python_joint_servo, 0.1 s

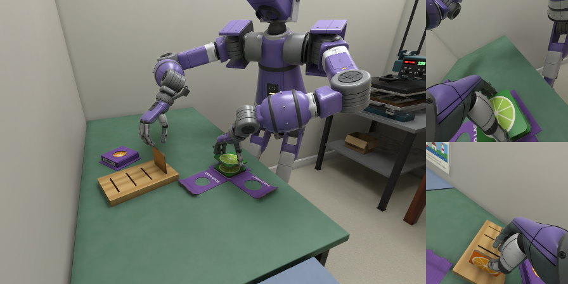R joints 88 56 -75 108 -139 69 -100, 557 -220 136, 5 15 -99, 94 -33 0, 25, tips 15 27 125, 21 66 125, 4 67 125, -12 67 122. L joints 97 28 -101 93 110 -52 -57, 389 -15 52, -10 3 -99, 34 94 0, 92, tips 15 9 124, 21 -97 125, 4 -98 126, -13 -99 122. Torso joints 456. Base. Camera 1069 348 491, -75 -49 -44, -55 84 0
right.servo_j([1.530, 0.973, -1.315, 1.885, -2.427, 1.208, -1.746])
right.gripper.move(0.025)
right.move_thumb(0.015, 0.027, 0.125)
right.move_index(0.021, 0.066, 0.125)
right.move_middle(0.004, 0.067, 0.125)
right.move_ring(-0.012, 0.067, 0.122)
left.servo_j([1.696, 0.494, -1.767, 1.627, 1.924, -0.900, -0.988])
left.gripper.move(0.092)
left.move_thumb(0.015, 0.009, 0.124)
left.move_index(0.021, -0.097, 0.125)
left.move_middle(0.004, -0.098, 0.126)
left.move_ring(-0.013, -0.099, 0.122)
torso.move(0.456)
base.move(0.000, 0.000, 0.000)

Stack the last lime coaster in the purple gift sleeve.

right.servo_j([1.525, 0.972, -1.316, 1.882, -2.431, 1.204, -1.745])
right.move_index(0.021, 0.067, 0.125)
right.move_ring(-0.012, 0.066, 0.122)
left.servo_j([1.693, 0.494, -1.767, 1.625, 1.921, -0.897, -0.989])
left.gripper.move(0.077)
left.move_thumb(0.015, 0.001, 0.126)
left.move_index(0.021, -0.091, 0.126)
left.move_ring(-0.014, -0.098, 0.122)
